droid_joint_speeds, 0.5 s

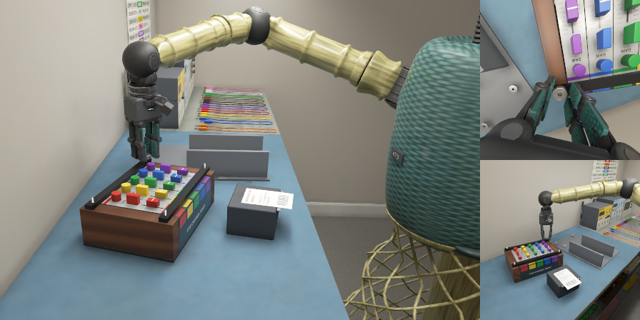R joints 110 29 70 86 -72 -81 -80, 834 -89 127, 0 -1 -100, 73 68 0, 28. Torso joints 573. Base. Camera 708 902 511, -11 -92 -38, -99 10 4

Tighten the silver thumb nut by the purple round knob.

[-0.11, 0.04, 0.17, 0.00, -0.10, -0.10, -1.97, 0.75, -0.004, 0.000, 0.000, 0.000]
